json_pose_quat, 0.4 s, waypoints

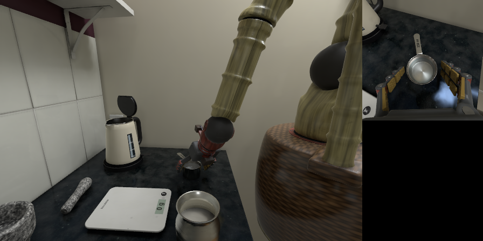R 389 207 40, 61 -18 -77, -30 -95 -1, 106. Camera -79 620 400, 77 -59 -25, -61 -79 -1
{"arm": {"position": [0.389, 0.207, 0.040], "rotation": [0.045, 0.930, -0.144, 0.335], "gripper": 0.106}}

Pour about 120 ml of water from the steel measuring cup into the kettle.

{"arm": {"position": [0.389, 0.207, 0.038], "rotation": [0.044, 0.930, -0.144, 0.335]}}
